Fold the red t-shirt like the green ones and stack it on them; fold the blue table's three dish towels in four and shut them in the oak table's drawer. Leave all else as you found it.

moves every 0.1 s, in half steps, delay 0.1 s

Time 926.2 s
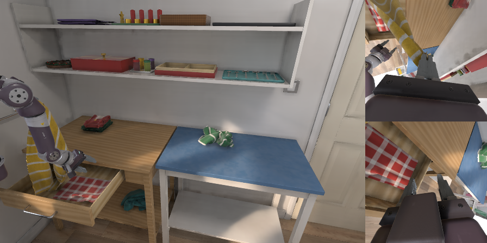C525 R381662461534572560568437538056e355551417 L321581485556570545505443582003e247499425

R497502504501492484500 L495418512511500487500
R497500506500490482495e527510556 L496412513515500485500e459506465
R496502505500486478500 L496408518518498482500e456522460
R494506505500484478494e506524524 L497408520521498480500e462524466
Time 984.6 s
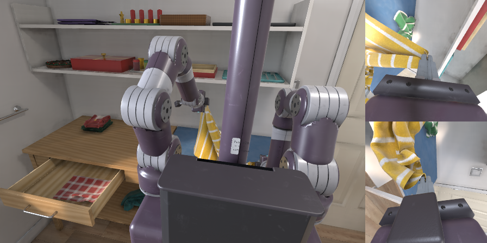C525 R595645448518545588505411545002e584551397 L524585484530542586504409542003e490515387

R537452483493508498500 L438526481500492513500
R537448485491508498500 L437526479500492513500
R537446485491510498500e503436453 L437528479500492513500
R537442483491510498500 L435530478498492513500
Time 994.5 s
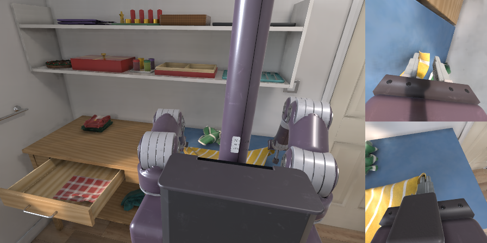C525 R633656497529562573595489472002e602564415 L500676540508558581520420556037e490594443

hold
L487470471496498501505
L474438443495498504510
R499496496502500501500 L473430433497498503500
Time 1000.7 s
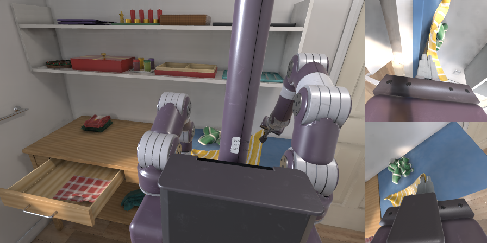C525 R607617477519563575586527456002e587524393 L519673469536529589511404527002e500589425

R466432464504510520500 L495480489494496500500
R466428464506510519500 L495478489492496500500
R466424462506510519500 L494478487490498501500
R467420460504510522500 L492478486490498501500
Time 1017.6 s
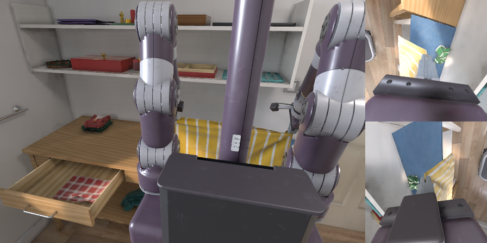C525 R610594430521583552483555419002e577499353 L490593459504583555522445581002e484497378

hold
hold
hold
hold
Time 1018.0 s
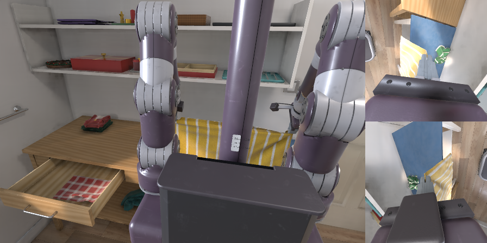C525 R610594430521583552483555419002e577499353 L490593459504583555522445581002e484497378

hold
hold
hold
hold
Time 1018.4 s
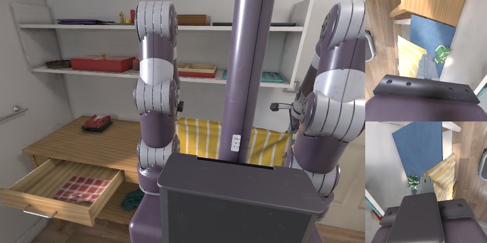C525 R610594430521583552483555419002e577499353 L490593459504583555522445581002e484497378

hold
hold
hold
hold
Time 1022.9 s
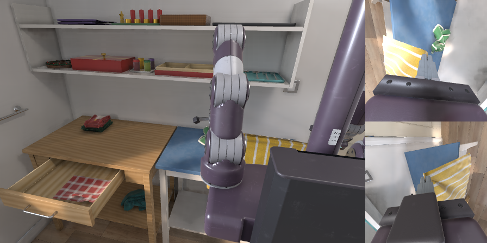C525 R659616444525575562486566426002e634509383 L540616474506575566523434572002e534508414

B535500500
B519500500
hold
hold
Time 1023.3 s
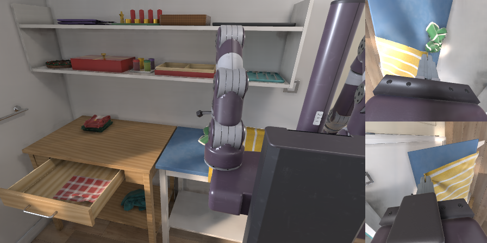C525 R663617459525575561485566426002e637509397 L544616490506575566523435572002e538507429

hold
hold
hold
hold
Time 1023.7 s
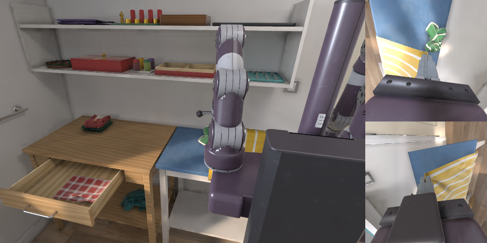C525 R663616457526574562485566426002e637509397 L543616488506574567523434572002e538508429

hold
hold
R499498496 L499498496500500500500
hold
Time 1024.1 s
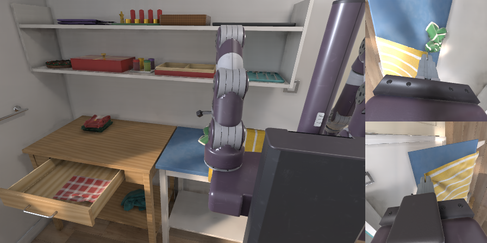C525 R663616458526575562485566426002e637509397 L544616489506575566523434572002e538508429

R500498500500500500500
hold
hold
R502498499
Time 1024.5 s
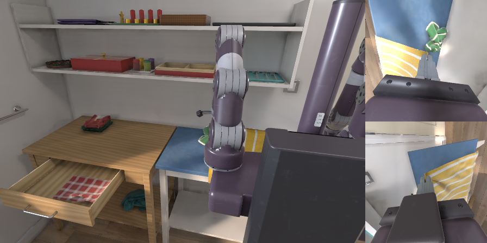C525 R663616458525575561485566426002e637509397 L544616489507575566523435572002e538508429

hold
hold
hold
hold
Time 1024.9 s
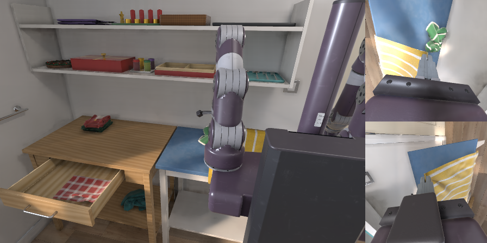C525 R663616458525575561485566426002e637509397 L544616489507575566523434572002e538508429

hold
hold
hold
hold
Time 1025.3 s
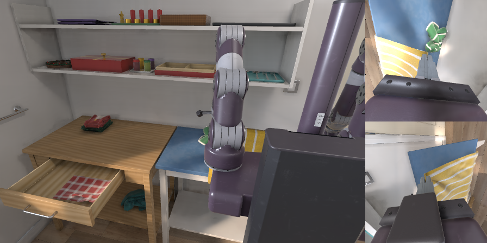C525 R663616458525575561485566426002e637509397 L544616489507575566523434572002e538508429

hold
hold
R507512523502500499500 L503514518502500499500
R512526546504500499500 L508528539504500499500
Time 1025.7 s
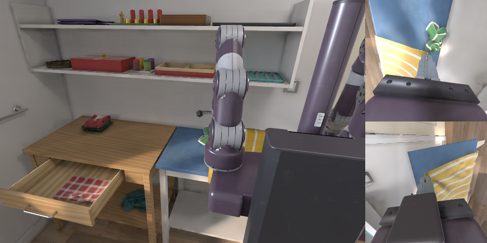C525 R663616458525575561485566426002e637509397 L544616489507575566523434572002e538508429

R516532558504500499500 L512536553504498499500
R516532558504500499500 L512536553504498499500
R515530554 L511532549504500499500
R512528551506498498500 L510530545506500498500
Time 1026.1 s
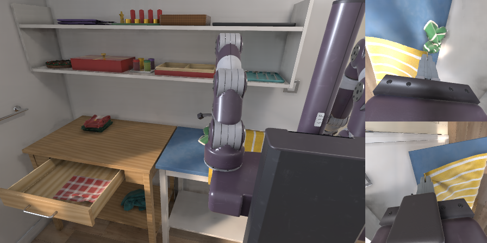C525 R666623469525574563485567427002e641516408 L546623499507574567522433571002e540515440

R512526551 L509530543505498496500
R514526550504500499500 L510530545
R514526552504500499500 L509528548504500499500
R514526550504500499500 L509526548504500499500
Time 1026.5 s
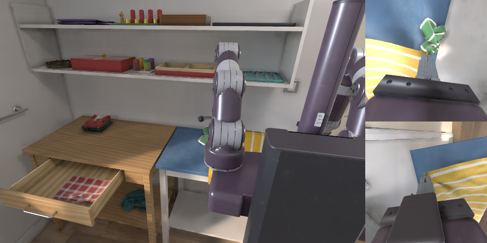C525 R668630480525572565486569429002e644524418 L549630510508572569520431570002e541523449

R514524550504500499500 L511526547504498499500
R513522548504500499500 L510524545
R513522548504500499500 L510524545504500499500
R511522547 L510524545
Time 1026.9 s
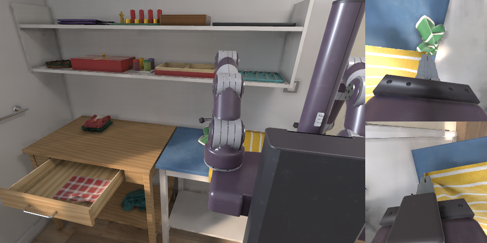C525 R671636491525571566487570430002e647531425 L551636520509571570520430569002e543531456

R511522547504500499500 L509524543
R512520546 L509522543
R512520546 L510522545504500499500
R512520546503500501500 L509522543
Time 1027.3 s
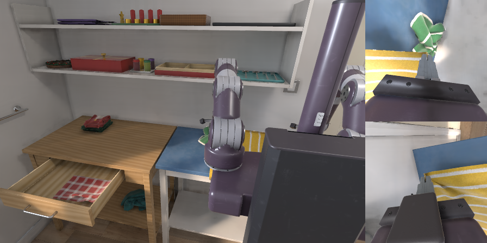C525 R674641502525570567487571431002e648539431 L554641531510570571520429568002e544538461

R512518546 L509520543
R512518544504498499500 L509518543
R511518543 L509520543502500499500
R511516543504500499500 L509518543
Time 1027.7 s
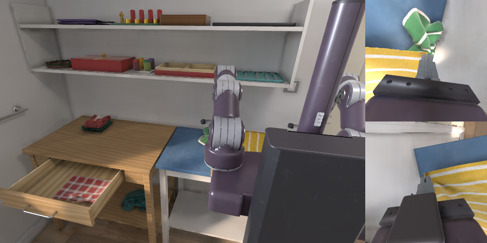C525 R676646512524569568487572432002e650547436 L556646541510569571519428567002e545546465

R511516543 L507518544504498499500
R510514539 L506516538
R506506525 L505508522
R502500508 L500500506
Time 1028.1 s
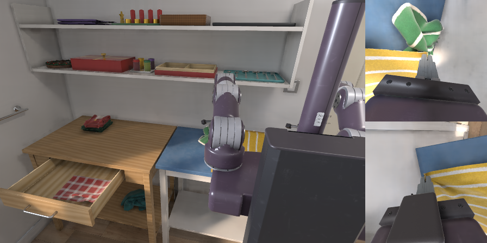C525 R678651521524569569487572432002e650555440 L558650550511569572518427566002e546555469

hold
R501496497502500499500 L497498497
hold
hold
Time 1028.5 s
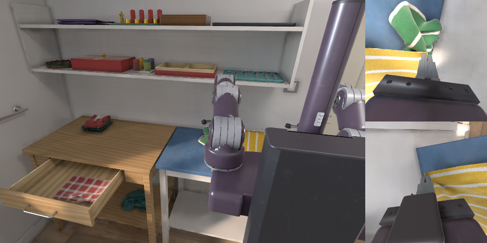C525 R678651522524568569487573433002e651556441 L559651551511568572518427566002e546556469

hold
hold
R499496498
R499496496 L496498495
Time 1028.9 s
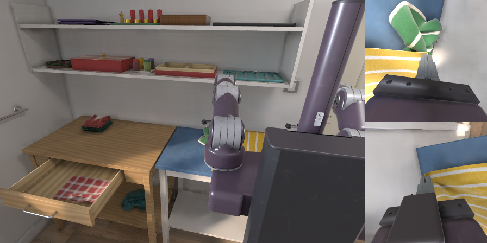C525 R678651522524568569487573433002e651556441 L559651552511568572518427566002e546556469

R498498486502498499500 L494500481502504499500
R497502476502494499500 L491504465502508499500
R496504468502492499500 L490506455502508499500
R497506463502492499500 L491506450502506499500
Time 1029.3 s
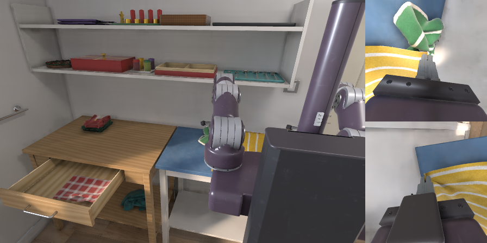C525 R678652519522568570489573433002e651555440 L558651547514568572521427565002e545554468

R497506463502492499500 L491508450502506499500
R494510462502492499500 L490510449501508497500
R496510459502492499500 L487512445501510497500
R494512456504490499500 L486512443501512497500
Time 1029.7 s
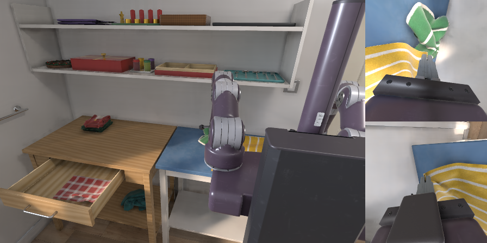C525 R677653511517567572493574433002e654554437 L556653536519567572523426563002e543552467

R494512454504488499500 L488514441501512497500
R493514450504488499500 L487514439503510497500
R493516452504488501500 L489518438504510499500
R494516454504488501500 L488518441504512499500
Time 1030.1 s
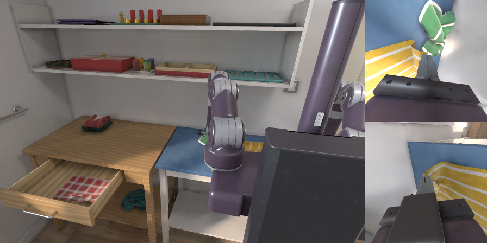C525 R675656502512565575498575434002e657554434 L554656526525565571527424560002e538552466

R494518456503490501500 L489518445503512497500
R493518458503490501500 L490518447503510497500
R493520458504490501500 L491520450503510497500
R496520459504490501500 L489520451501510497500
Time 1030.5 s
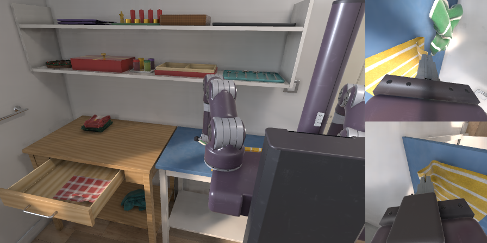C525 R674660492504563577503577436002e662556431 L552660513533563570531423555002e533555466

R494522462504490501500 L489520453503510497500
R494522462504490501500 L492522454503510497500
R495522464504490501500 L491524457503510497500
R496522466504490501500 L491522459503510497500
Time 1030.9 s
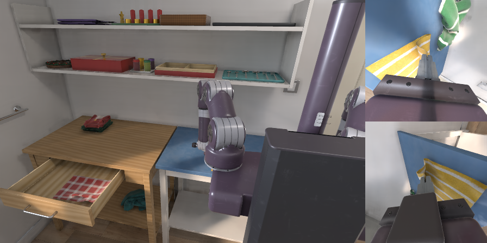C525 R673665484498561579506579439002e667560428 L550665504539561569533421552002e527561466

R496522466504492501500 L492522461503508497500
R496522468503494501500 L493522464501508497500e471534503
R494524468502494499500 L494524466501506497500e471534507
R495524470502494499500 L494524466501506497500
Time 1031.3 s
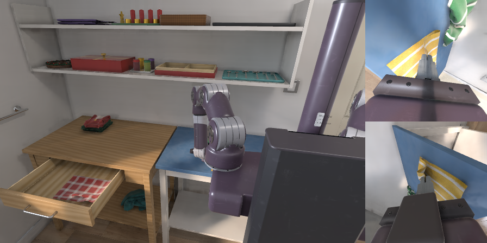C525 R672670477492559580509580441002e672566425 L549670496544560567535420548002e521567466

R495524470503494501500 L492524469501506497500
R497522471503494501500 L493522471501506497500
R498524473503494501500 L495524470501506497500
R497522476503494501500 L495522477504506499500
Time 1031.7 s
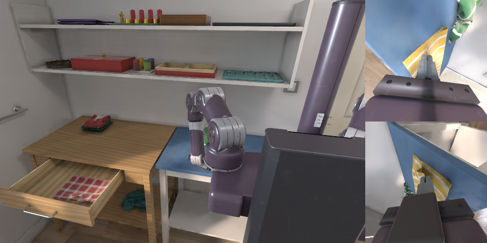C525 R671676471488558581511582443002e676572422 L548676490548558565536419546002e516575466

R497514484 L495514485502504499500
R498504494500498500500
hold
hold
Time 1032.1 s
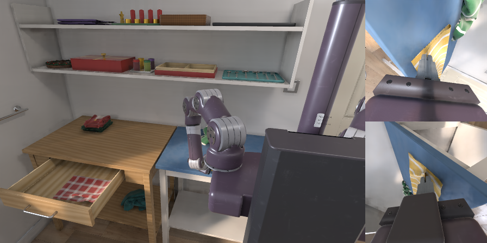C525 R670678468485557581512582444002e678576420 L547678487550557565536418545002e512579464

hold
hold
R502498499
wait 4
R499498498500500500514 L499498498500500500514
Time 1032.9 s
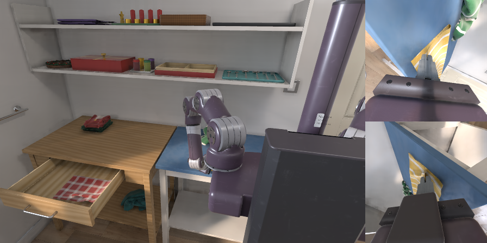C525 R670678469485557581512582444002e678576420 L547678487550557565536418545002e512579464

R501498497500500500508 L499498498500500500508
hold
R499498498
R499498496500500500509 L499498496502500499509
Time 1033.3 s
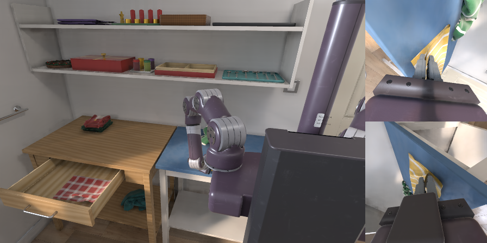C525 R671678469485557581512582444010e678576419 L547678487550557565536418545010e512579464

R499496496 L497496497
R501492489500500500508 L493492492500500500508
R502486480 L488486483
R502476468500500500504 L479478473500500500504
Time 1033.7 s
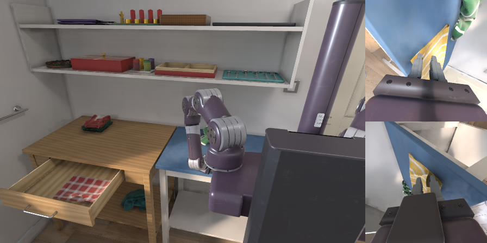C525 R671677467485557581512582444022e679575419 L546677486550557565536418544022e511579464

R505468455 L472468465
R506472460 L475472468
R504486480 L488486483
hold
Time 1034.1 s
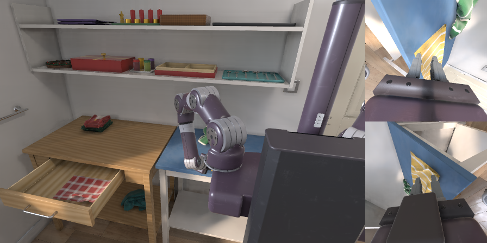C525 R672672459485557581512582444026e682570413 L541672480550557565536418544026e503574460

hold
L500498500
hold
hold
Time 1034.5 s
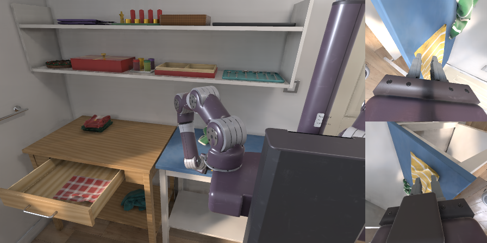C525 R672672460485557580512582444026e682569413 L541672480550557565536418544026e503574460

R499498496
hold
R499498498
hold
hold
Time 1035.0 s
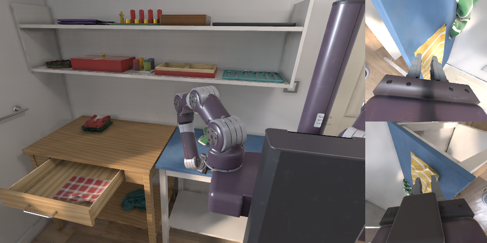C525 R672672459485557581512582444026e682569413 L541672480550557565536418544026e503574460

R497490497496498487503 L501490502500502513503
R495482497490496476505 L502482508499502523505
R493480498487496473500 L505478509500502525500
R492482496487496471500 L505478509500504525500
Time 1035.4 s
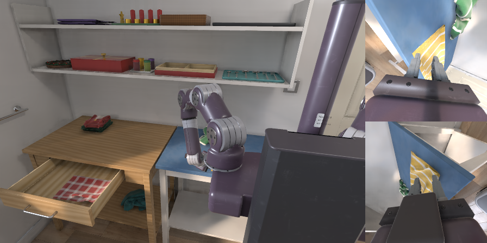C525 R672670459489561578520579442031e680565414 L542670481546561564543421544031e507569461

R491482497487494471500 L505478509498504528500
R489482497487494473504 L505480511498504528504
R487484498488494474500 L507480510498504526500
R487484498488494474500 L509480510498504526500
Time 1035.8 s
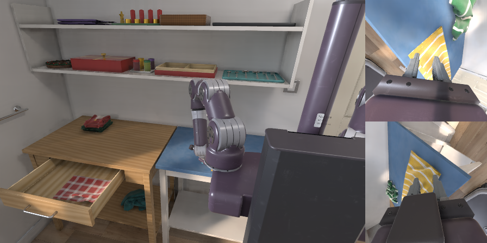C525 R670666459502570571540565435035e671557418 L543665483533571562561434544035e518559463

R485484498485494473500 L508480512498504526500
R484484497485494473505 L508482512498504526505
R482486497486494475500 L509482510498504526500
R482486497486494475500 L512482511498504526500
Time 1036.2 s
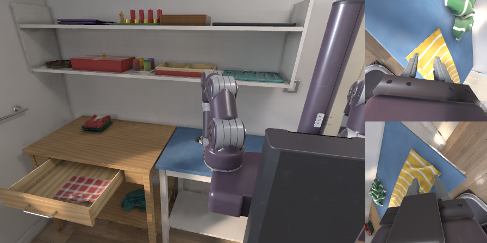C525 R667663458513576564555548432040e661551421 L545662486520578559574448543040e531550462

R482486497486492475500 L512484511498504526500
R482488497485492478504 L512484511495506525504
R483488499486486481500 L514484510493510519500
R481488500486480488500 L516482512491514511503
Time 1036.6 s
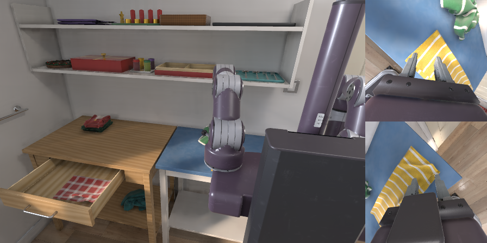C525 R663661458523579557567530432044e651546425 L547658489508582556584464540044e542543460

R479490498484476490500 L520484510488516510500
R476490497485474492504 L524484511488516508500
R476490497485474492500 L528486510487516506500
R474490498486474494500 L532486509487516506504
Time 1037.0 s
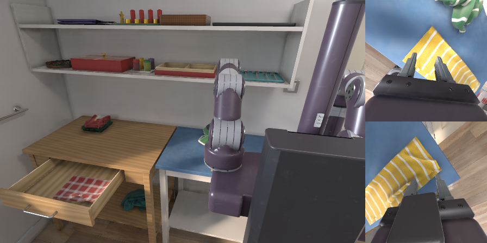C525 R659659458519583552580517443048e647542425 L552655491509587548590473533047e546537457

R470490497486474494500 L535486510488516508500
R468490498486474494504 L537486511489518505503
R468492498488474495500 L540486508489518505500
R468492498488472495500 L542488508487518506500
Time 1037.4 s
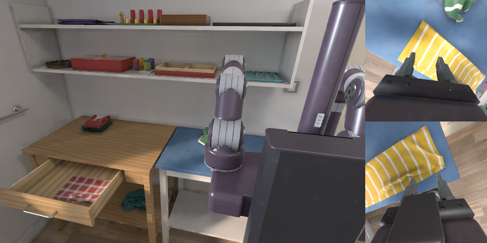C525 R652657458514588546591507458052e643537424 L560653494510592539595480523054e550534455

R466494498488472495500 L545488509487518506500
R466494498488474495500 L543488510489516505500
R479496498493484498500 L526492504
R491498499497494499503 L510496499498504501503
